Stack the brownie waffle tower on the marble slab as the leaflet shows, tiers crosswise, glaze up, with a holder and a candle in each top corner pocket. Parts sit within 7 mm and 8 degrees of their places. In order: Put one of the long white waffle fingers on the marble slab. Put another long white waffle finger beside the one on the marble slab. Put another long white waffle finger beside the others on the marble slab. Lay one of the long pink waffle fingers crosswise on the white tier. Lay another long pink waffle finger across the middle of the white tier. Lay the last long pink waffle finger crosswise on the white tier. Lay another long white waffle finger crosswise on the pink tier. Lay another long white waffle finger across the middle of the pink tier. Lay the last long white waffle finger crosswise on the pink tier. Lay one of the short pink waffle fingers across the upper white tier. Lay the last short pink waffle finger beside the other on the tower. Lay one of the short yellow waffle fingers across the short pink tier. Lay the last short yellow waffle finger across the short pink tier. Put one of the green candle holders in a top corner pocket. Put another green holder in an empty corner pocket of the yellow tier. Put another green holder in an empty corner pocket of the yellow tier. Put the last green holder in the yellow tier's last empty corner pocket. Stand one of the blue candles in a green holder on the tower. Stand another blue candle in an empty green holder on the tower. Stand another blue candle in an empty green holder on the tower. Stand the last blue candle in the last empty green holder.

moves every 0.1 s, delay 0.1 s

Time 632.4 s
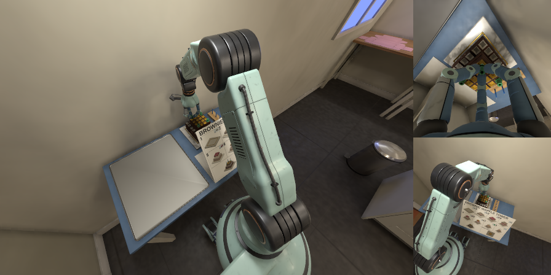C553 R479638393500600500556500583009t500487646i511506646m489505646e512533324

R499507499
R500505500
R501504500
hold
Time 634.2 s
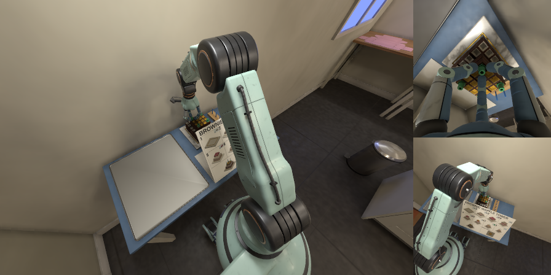C553 R479641393500600500556500583020t500482646i516509646m484509646e511534325

R508479502500504500500
R528483507500512500500
R547493512500520500500
R556498514499523500500t500505498i493496497m507496497
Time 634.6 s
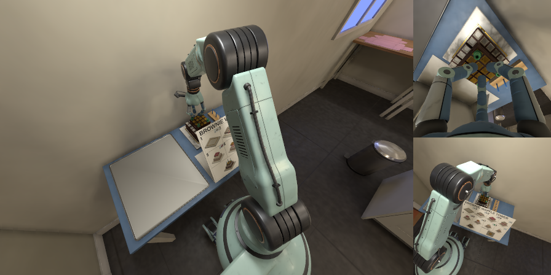C553 R488635396500600501566499575020t500482646i516509646m484509646e515531324

R557500514500523500500t500502500i498499500m502499500
R557502514500524500500t500507498i491495496m509495496
R555505513500524500500t500498501i502501501m498501501
R551517513500524499500t500505498i493496497m507496497
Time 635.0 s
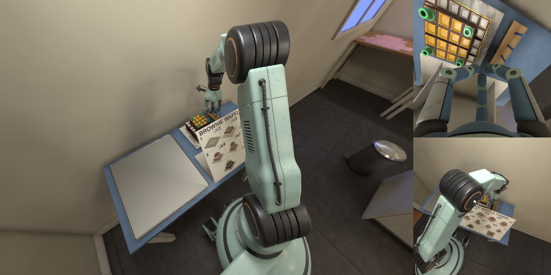C553 R513635402499600500589501546008t500487645i510506644m490506644e525530326

R543529511500522499500t500497502i504503503m496503503
R526533507500518499500m497502502
R511528503501513499500
R503516500501507499500
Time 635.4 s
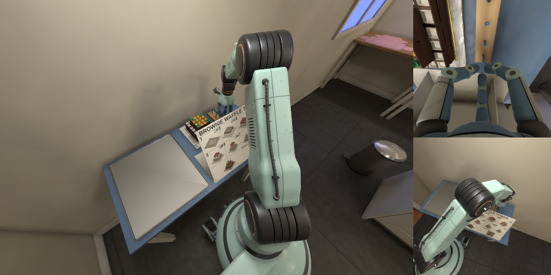C553 R528647406500600500598500517013t500485647i512507646m488507646e531535333

hold
R500501500500500500500
hold
R500501500
